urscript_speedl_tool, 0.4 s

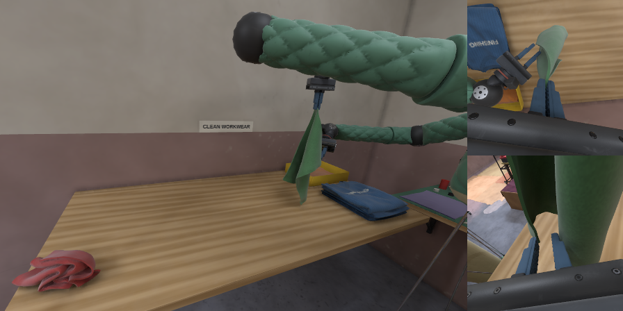R 421 261 958, -49 50 -72, -83 0 56, 22. L 378 30 965, 0 100 0, -100 0 -6, 3. Base. Camera 531, 2 28 96, 100 -7 0

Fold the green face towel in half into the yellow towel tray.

speedl(in_tool([-0.002, 0.000, 0.000, 0.00, 0.00, 0.01]), a=5) # right
rq_move(234) # right
speedl(in_tool([0.000, 0.000, 0.000, 0.00, 0.00, 0.00]), a=5) # left
rq_move(250) # left
set_base([0.000, 0.000, 0.000])
